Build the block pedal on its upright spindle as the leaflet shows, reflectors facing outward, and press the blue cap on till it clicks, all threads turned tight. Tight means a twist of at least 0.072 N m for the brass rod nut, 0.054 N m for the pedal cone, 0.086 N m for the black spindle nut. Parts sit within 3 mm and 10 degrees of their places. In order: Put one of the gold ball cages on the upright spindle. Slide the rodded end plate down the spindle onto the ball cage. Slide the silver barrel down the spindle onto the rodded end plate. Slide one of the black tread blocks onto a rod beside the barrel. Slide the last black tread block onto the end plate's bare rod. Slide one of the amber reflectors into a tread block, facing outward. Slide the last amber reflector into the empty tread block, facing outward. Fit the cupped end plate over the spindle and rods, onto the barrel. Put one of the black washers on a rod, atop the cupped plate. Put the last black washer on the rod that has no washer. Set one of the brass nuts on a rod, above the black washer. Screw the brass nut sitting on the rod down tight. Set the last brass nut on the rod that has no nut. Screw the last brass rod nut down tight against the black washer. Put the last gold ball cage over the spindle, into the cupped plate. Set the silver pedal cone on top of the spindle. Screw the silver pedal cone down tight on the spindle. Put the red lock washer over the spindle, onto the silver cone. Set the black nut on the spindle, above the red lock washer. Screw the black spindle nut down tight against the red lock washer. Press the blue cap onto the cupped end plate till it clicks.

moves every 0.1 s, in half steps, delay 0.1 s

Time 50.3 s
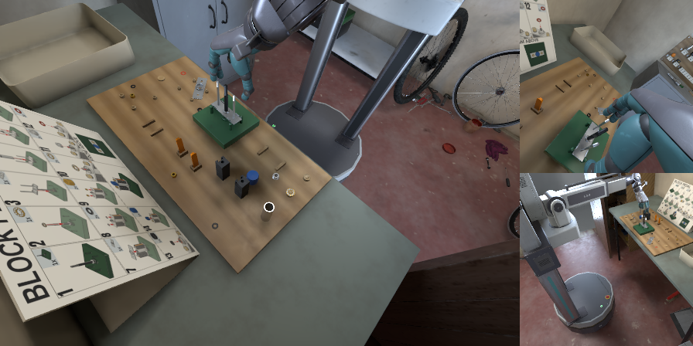C559 R491586351501600499424501565064t515506622i524587623m506584623r492532578l482532570e528535355

R534500412500494500500t500507500i500491500m500493500
R534516410500494500500t500506500i500493500m500495500
R536530410500494500500t500506500i500497500m500496500
R534536412t500508500i500496500
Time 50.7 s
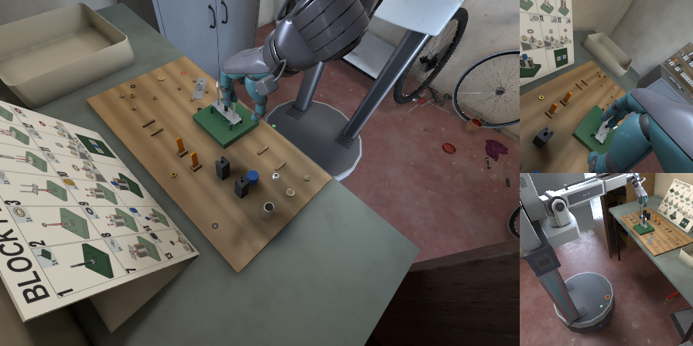C559 R498588332501600500422501563045t515515622i524576623m506575623r492532578l482532570e534537338

R534538412500494500500t500500499i500495499m500497499
R534538412500494500500t500497500i500498500m500499500
R534538416498494500500t500498500i500499500
R531536418498496500500t500502500
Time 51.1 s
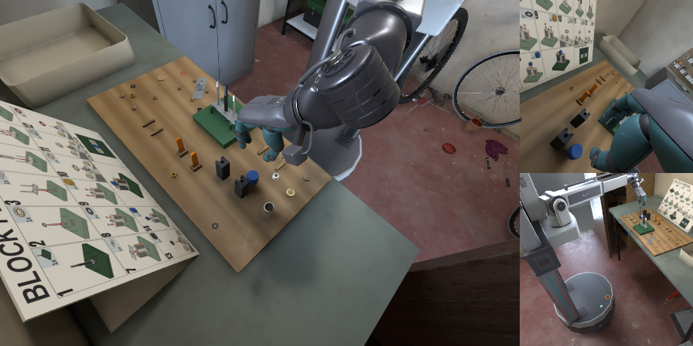C559 R506596314500600501420500560040t515517622i524572623m506572623r492532578l482532570e540544321

R531534424500496500500t500505500
R524532437500496500500t500505499i500498499m500498499
R517532453t500501500i500501500m501500500
R510528471t500501500i500501500m500501500
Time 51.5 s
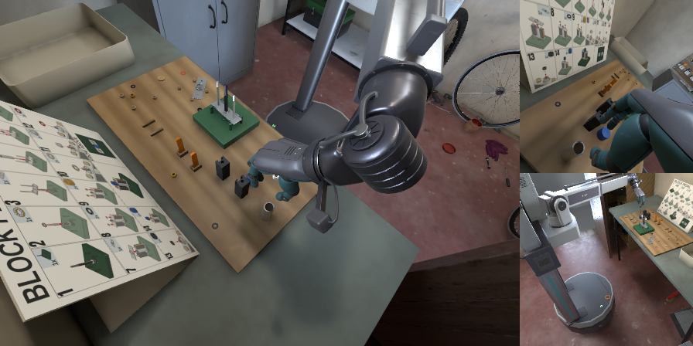C559 R512603299500600501418499558035t515521622i524571623m506572622r492532578l482532570e545551308

R505522484t500501500
R500512494m500501500
Rt500501500
hold
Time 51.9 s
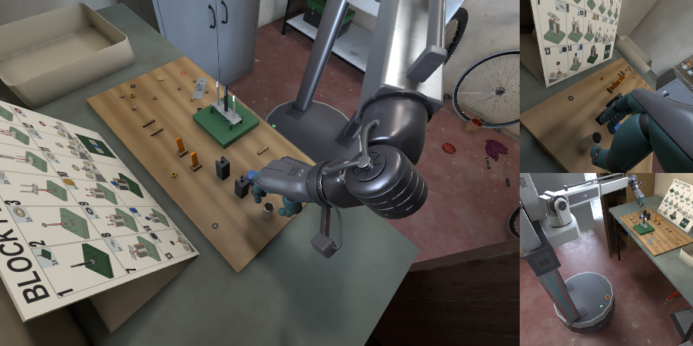C559 R514607295500600500418500557035t515522622i524573623m506573623r492532578l482532570e546553306

hold
hold
hold
R498498504
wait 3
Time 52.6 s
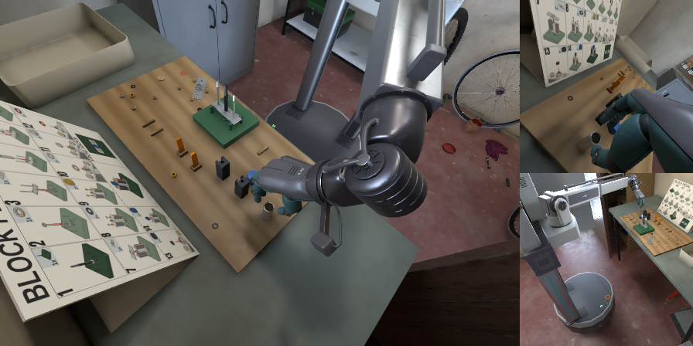C559 R513607296500600500418500557035t515522622i524573623m506573623r492532578l482532570e546553306

R498510500500498500500
R498518502
R500524502
R500526502
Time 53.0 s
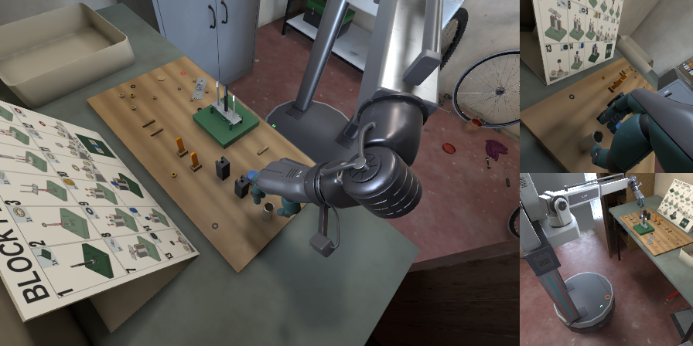C559 R513610296500600500418500557035t515522622i524573623m506573623r492532578l482532570e546556306

R498526500
R498522500
R498518502498500498500
R498512502
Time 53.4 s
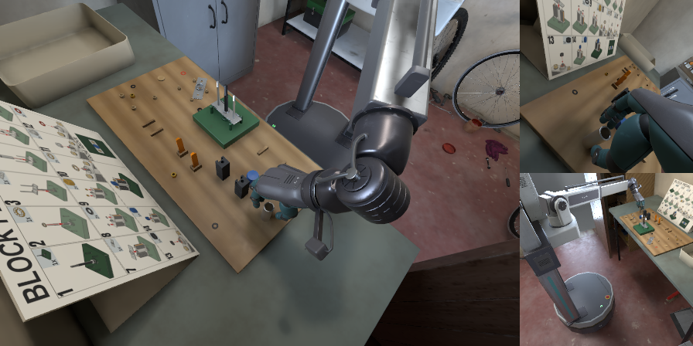C559 R514615296500600500418500557035t515522622i524573623m506573623r492532578l482532570e546560306

R498506500
hold
Rt500501500i500498500m500499500
R498500502t500504500i500495500m500495500
hold
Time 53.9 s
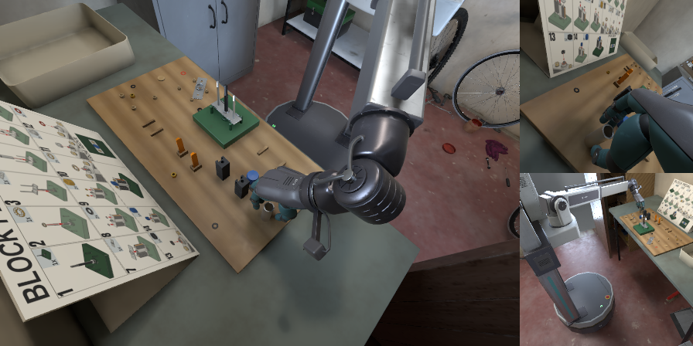C559 R514616296501600500418501557034t515523622i524572623m506572623r492532578l482532570e546561307

Rt500504500i500495500m500495500
Rt500504500i500495500m500495500
Ri500495500m500496500
Rt500504500i500495499m500495500
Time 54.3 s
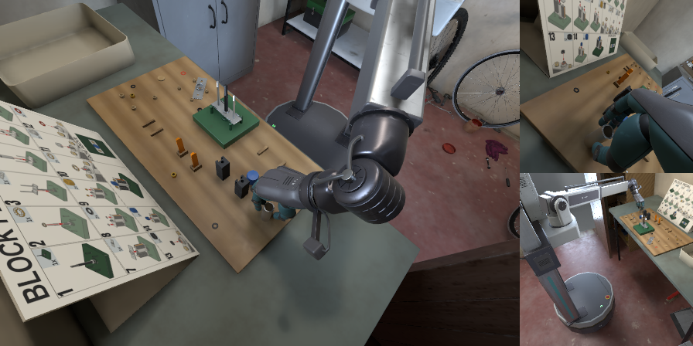C559 R514616296501600500418501557023t515528622i524566623m506566623r492532578l482532570e546561307

Rt499504500i500495499m500495500
Rt499504500i500496499m500495500
Rt500499500i500503500m500495500
Rt501505498i500501500m500499499
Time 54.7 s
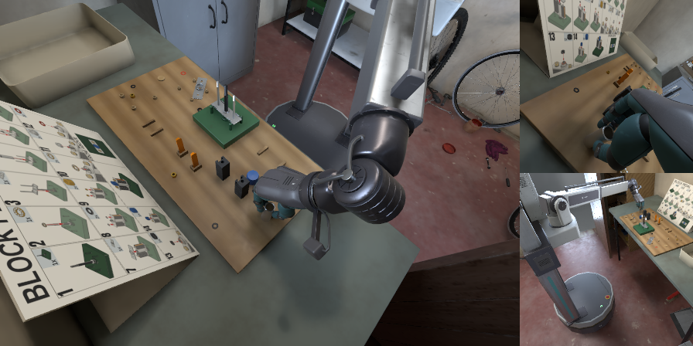C559 R514616296501600500418501557016t515530622i524561622m506561623r492532578l482532570e546561307

Rt501511497i499498500m500497498r500499496l501499497
Rt501511497l502499496
Rt500507498r500499496
Rt500507498m499494498r500499496l502499496
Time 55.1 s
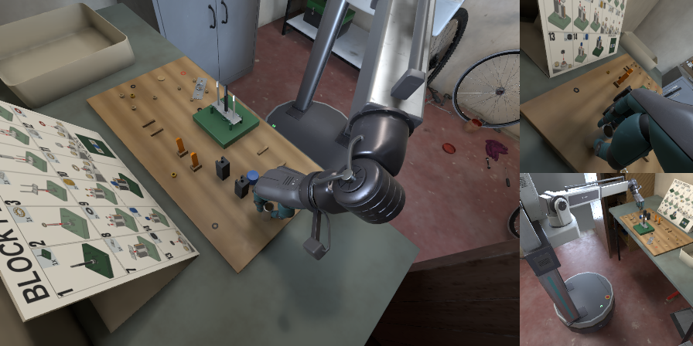C559 R514616296501600500418501557015t516532621i524563623m507562623r492531575l483531567e546561307

Rr500499496l501499496
Rr500499496
R498498500t500510497i499495499m500493498r500499496l501499496
R498492500r500499496
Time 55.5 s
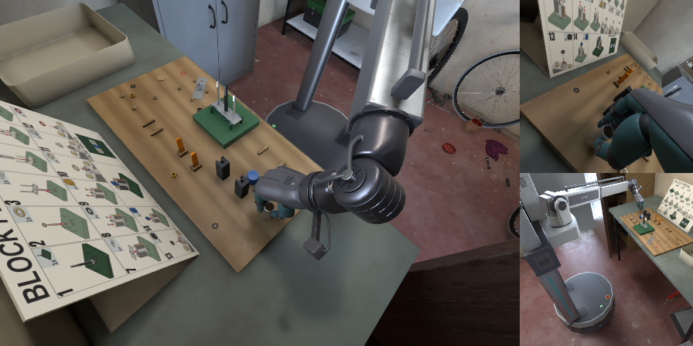C559 R514616296501600500418501557015t515532622i523562623m506561623r492530571l483530563e546561307

R498486502t500511497i500495499r500499496l501500497
R498478506500496500500r500499496
R495472508500490500500t501512496r500499496
R491466515500486500500m500493497r500500496l500501499
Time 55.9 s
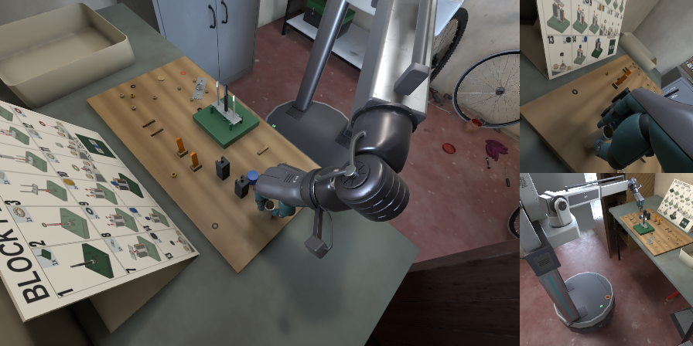C559 R513613296501600500416501555014t515532622i524561623m506561623r492528567l484530559e546557308

R488464525500484500500i499495499l500501499
R484460533500478500500t501513496l500501499
R481456539500474500500r499500497
R479452545500468500500t501514496m499492497
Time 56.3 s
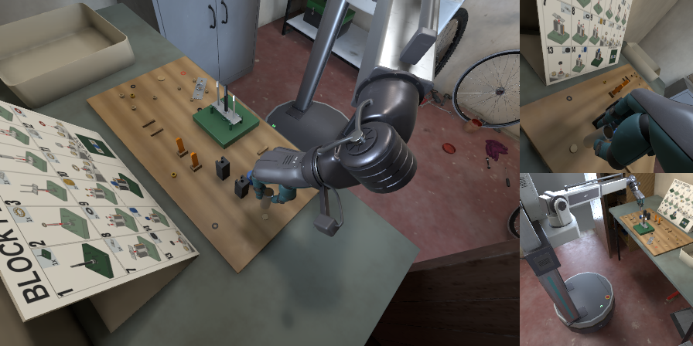C559 R511604302501600500409501542014t515532622i524561623m506561623r492529565l483531557e545550318

R477448551500462502500
R474444558500456502500
R470446566500450500500
R465450578500444500500
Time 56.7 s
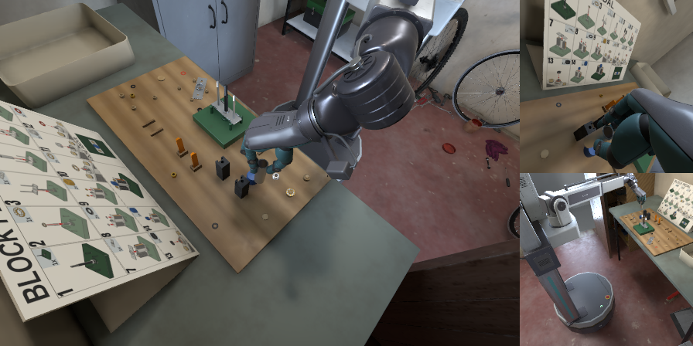C559 R506593313500600500401500514014t515532622i524561623m506560623r492528564l483531556e543540339

R460458586500438500500
R458466593498436500500
R458472597498436500500
R457474599500436502500
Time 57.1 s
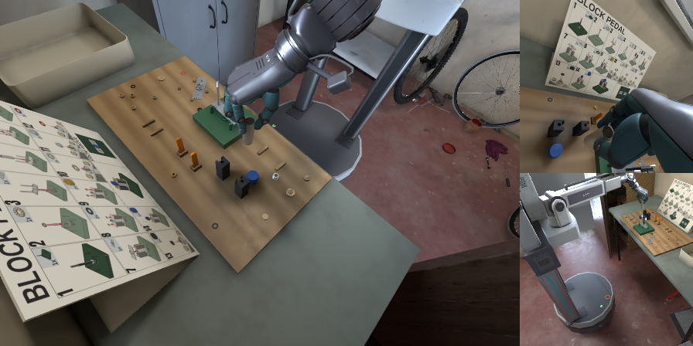C559 R498585331501600500405501469014t515532622i524561623m506560623r492528564l483531556e535533368

R456474597500438502500
R456476593500444500500
R458480589500450500500
R465486578500460500500
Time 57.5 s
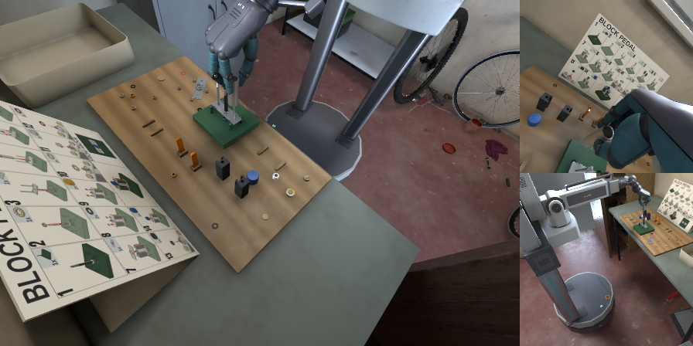C559 R489580352501600499427500432014t515532622i524561623m506560623r492528564l483531556e523529394

R470492564502470500500
R479504545502480500500
R486514527500486500500
R493512514
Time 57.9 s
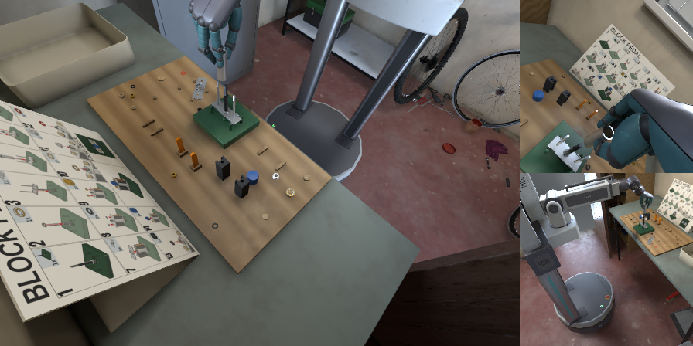C559 R484579364500600500442500419014t515532622i524561623m506560623r492528564l483531556e516530404

R496504504502498500500
hold
hold
R500500498
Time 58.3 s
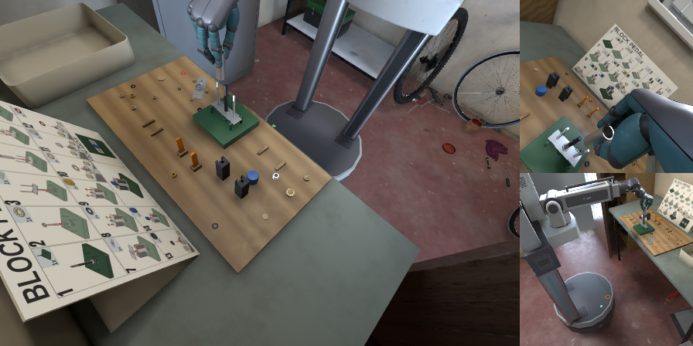C559 R484580365500600500444500417014t515532622i524561623m506560623r492528564l483531556e516530405

hold
R500500498
R500502496
hold
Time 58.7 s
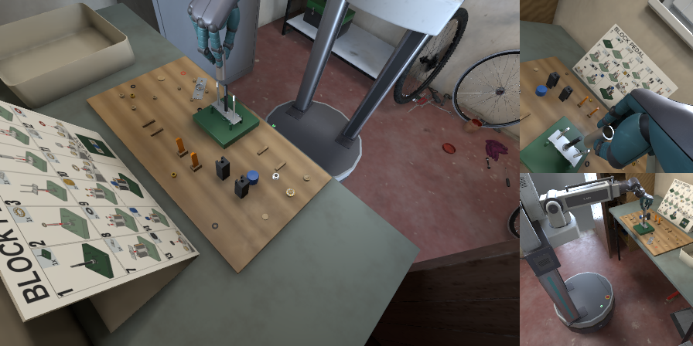C559 R484580365500600500443500418014t515532622i524561623m506560623r492528564l483531556e516530404

hold
hold
R504502494
R511504491i498494498m500492496
R513508491
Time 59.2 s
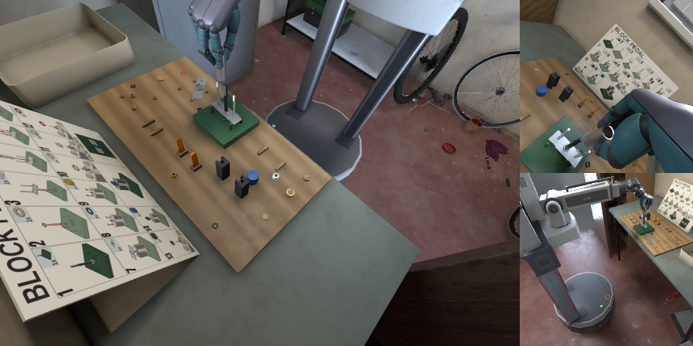C559 R485580364500600500443500418014t515532622i524561623m506560623r492528564l483531556e517530404

R510510493
R504510494
R500510496
R498512498
